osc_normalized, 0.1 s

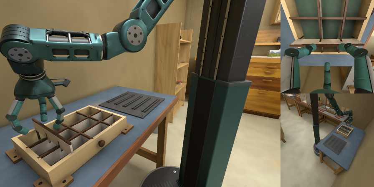R 580 69 953, 7 5 -100, -27 96 3, 70, tips 0 -43 152, 37 22 153, -38 22 152. Base. Camera 357 485 1174, -22 -92 -33, -97 23 -1

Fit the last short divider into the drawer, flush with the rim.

[0.013, 0.010, -0.013, 0.000, 0.000, 0.000, 0.05, 0.000, 0.000, 0.000, 0.000, 0.000, 0.000, 0.000, 0.000, 0.000, 0.000, 0.000, 0.000]
